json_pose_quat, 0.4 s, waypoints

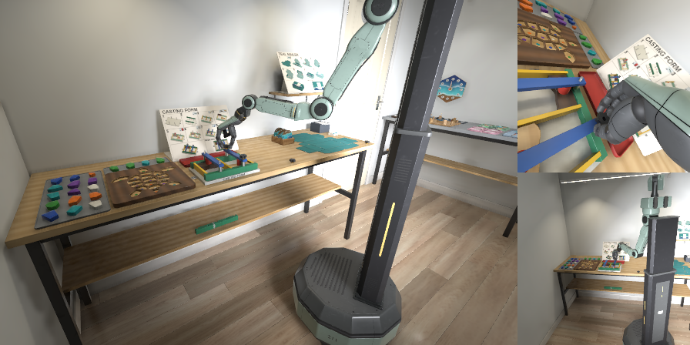R 703 138 106, 2 0 -100, 98 19 2, 24, tips 20 35 148, 31 76 149, 8 79 149, -14 51 67. Base. Camera -40 1166 488, 43 -81 -39, -88 -47 1
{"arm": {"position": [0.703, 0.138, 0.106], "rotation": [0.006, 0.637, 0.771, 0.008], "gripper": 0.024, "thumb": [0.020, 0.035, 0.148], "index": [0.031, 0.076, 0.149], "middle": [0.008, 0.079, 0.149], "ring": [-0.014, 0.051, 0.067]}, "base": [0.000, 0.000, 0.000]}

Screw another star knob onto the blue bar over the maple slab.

{"arm": {"rotation": [0.010, 0.793, 0.609, 0.006], "gripper": 0.009, "thumb": [0.023, 0.063, 0.138], "index": [0.028, 0.063, 0.145], "middle": [0.007, 0.064, 0.144]}}
